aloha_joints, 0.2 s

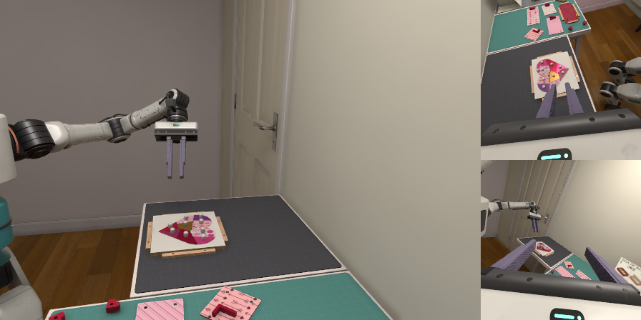R joints 43 31 17 120 -73 88 -27, 403 -157 320, 30 95 -7, 92 -27 27, 128. L joints 125 100 -100 99 -61 90 -48, 391 448 131, 38 -51 -77, -80 -60 0, 23. Torso joints 205. Base. Camera 974 -218 435, -46 84 -28, 87 49 3
[2.187, 1.753, -1.745, 1.720, -1.070, 1.574, -0.838, 0.18, 0.753, 0.538, 0.292, 2.102, -1.280, 1.529, -0.473, 1.00, 0.205, 0.000, 0.000, 0.000]

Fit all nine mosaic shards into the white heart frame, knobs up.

[2.186, 1.757, -1.739, 1.718, -1.066, 1.589, -0.841, 0.18, 0.753, 0.538, 0.292, 2.102, -1.281, 1.529, -0.473, 1.00, 0.205, 0.000, 0.000, 0.000]
